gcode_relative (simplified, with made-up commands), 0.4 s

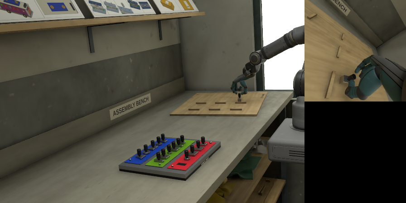R 437 -334 45, 2 -1 -100, 94 -34 2, 13, tips 14 22 91, 14 57 92, 5 37 62. Base. Camera -134 1381 433, 52 -83 -21, -85 -51 -10

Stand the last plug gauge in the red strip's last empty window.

G91 G1 X-0.8 Y-0.4 Z-4.0 A0.0 B0.0 C0.0 S13.3
